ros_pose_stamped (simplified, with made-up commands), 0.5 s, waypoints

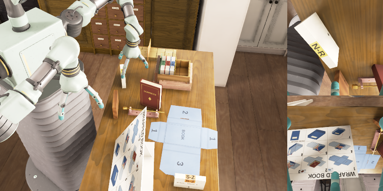R 378 -59 348, 0 0 -100, 0 100 0, 142, tips 0 -82 147, 71 41 147, -71 41 147. L 201 425 99, -8 -8 -99, 69 71 -12, 142, tips 0 92 140, 80 -46 140, -80 -46 140. Base. Camera 985 -456 1098, -43 55 -72, 79 61 0
right_pose: {position: {x: 0.3777, y: -0.0594, z: 0.3484}, orientation: {x: 0.000, y: -1.000, z: 0.001, w: 0.001}}
right_gripper: {position: 0.1421}
right_thumb: {thumb_x: 0.0000, thumb_y: -0.0818, thumb_z: 0.1467}
right_index: {index_x: 0.0707, index_y: 0.0408, index_z: 0.1467}
right_middle: {middle_x: -0.0707, middle_y: 0.0408, middle_z: 0.1467}
left_pose: {position: {x: 0.2010, y: 0.4252, z: 0.0990}, orientation: {x: -0.375, y: -0.925, z: 0.054, w: 0.024}}
left_gripper: {position: 0.1421}
left_thumb: {thumb_x: 0.0000, thumb_y: 0.0921, thumb_z: 0.1404}
left_index: {index_x: 0.0798, index_y: -0.0461, index_z: 0.1404}
left_middle: {middle_x: -0.0798, middle_y: -0.0461, middle_z: 0.1403}
base: {forward: 0.0000, left: 0.0000, turn_left: 0.000}

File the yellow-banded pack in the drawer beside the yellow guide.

right_pose: {position: {x: 0.3779, y: -0.0593, z: 0.3483}, orientation: {x: 0.000, y: -1.000, z: 0.001, w: 0.001}}
left_pose: {position: {x: 0.1994, y: 0.4245, z: 0.0626}, orientation: {x: -0.379, y: -0.924, z: 0.053, w: 0.019}}
left_thumb: {thumb_x: 0.0000, thumb_y: 0.0921, thumb_z: 0.1408}
left_index: {index_x: 0.0801, index_y: -0.0462, index_z: 0.1402}
left_middle: {middle_x: -0.0806, middle_y: -0.0460, middle_z: 0.1401}
base: {forward: 0.0001, left: 0.0000, turn_left: 0.000}
